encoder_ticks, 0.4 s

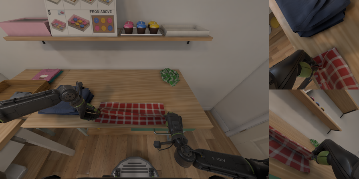R joints 14 58 -74 138 -49 -81 93, 368 -195 908, 63 -5 -77, 77 -5 64, 0, tips 14 48 124, 23 52 126, 3 50 126, -13 47 121, -28 49 109. L joints 79 68 -96 115 88 -69 143, 397 235 909, 7 -74 -67, 11 -66 74, 0, tips 16 -45 123, 23 -52 126, 5 -47 126, -12 -47 122, -28 -49 109. Torso joints 457. Base. Head 0 46. Camera 102 1 1428, 70 0 -72, 0 -100 0
2206,2704,1211,3622,1486,1129,3102,0,14,48,124,23,52,126,3,50,126,-13,47,121,-28,49,109,2944,2825,959,3354,3044,1261,3675,0,16,-45,123,23,-52,126,5,-47,126,-12,-47,122,-28,-49,109,457,0,0,2048,2049,2569

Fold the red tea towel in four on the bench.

2178,2694,1194,3594,1403,1127,3139,0,19,80,106,18,29,115,5,38,119,-13,47,121,-28,49,109,2936,2830,954,3365,3027,1269,3672,0,20,-73,107,18,-30,116,5,-37,120,-12,-48,122,-28,-49,109,457,0,0,2048,2049,2569
